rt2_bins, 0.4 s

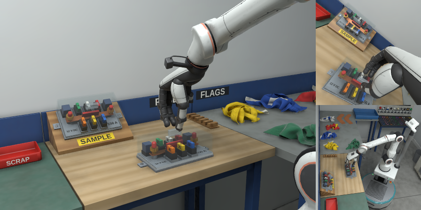R 379 -376 115, 0 0 -100, 60 -80 0, 27, tips 21 43 177, 33 91 178, 9 90 178, -14 57 94, -30 56 85. Base. Camera 310 536 415, 12 -96 -26, -99 -12 -2

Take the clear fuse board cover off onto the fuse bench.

0 128 128 112 129 127 128 236 128 133 128 128 123 128 128 123 128 128 128 128 128 128 128 128 128 128
